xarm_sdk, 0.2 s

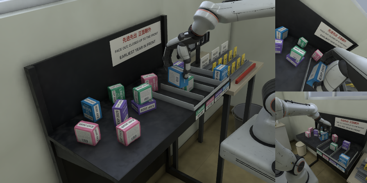R 440 144 163, 2 0 -100, 99 -12 2, 74, tips 21 17 177, 34 113 178, 9 113 178, -14 58 89, -30 56 80. Base. Camera -262 942 651, 68 -55 -48, -66 -75 -8
arm.set_servo_cartesian([440.0, 143.8, 162.8, 178.9, -0.3, 83.0])
arm.set_gripper_position(463)
arm.move_thumb(20.9, 17.0, 176.9)
arm.move_index(33.9, 112.6, 178.4)
arm.move_middle(9.3, 112.5, 178.3)
arm.move_ring(-14.1, 57.7, 89.0)
arm.move_little(-30.4, 56.1, 80.4)
base.move(0.0, 0.0, 0.0)

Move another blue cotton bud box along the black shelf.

arm.set_servo_cartesian([411.4, 182.1, 161.6, 179.9, -0.1, 74.5])
arm.set_gripper_position(370)
arm.move_thumb(21.0, 19.5, 176.9)
arm.move_index(33.8, 110.5, 178.3)
arm.move_middle(9.3, 110.6, 178.0)
arm.move_ring(-14.1, 57.7, 91.0)
arm.move_little(-29.4, 56.1, 82.4)
